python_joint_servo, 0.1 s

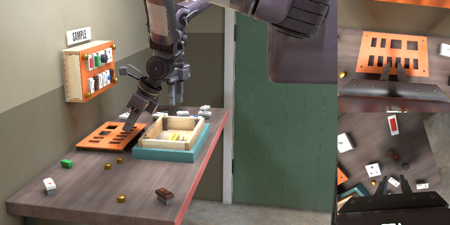R joints 112 51 -127 108 -67 7 -12, 456 -260 62, 0 0 -100, -40 -92 0, 33. L joints 108 4 -128 99 -52 -17 3, 533 4 47, 50 0 -86, 0 -100 0, 19. Torso joints 750. Base. Camera 98 1119 432, 26 -92 -28, -96 -26 -3
right.servo_j([1.957, 0.883, -2.224, 1.884, -1.163, 0.125, -0.215])
right.gripper.move(0.033)
left.servo_j([1.891, 0.064, -2.241, 1.721, -0.915, -0.303, 0.057])
left.gripper.move(0.019)
torso.move(0.750)
base.move(0.000, 0.000, 0.000)

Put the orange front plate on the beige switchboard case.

left.servo_j([1.877, 0.059, -2.250, 1.700, -0.904, -0.305, 0.044])
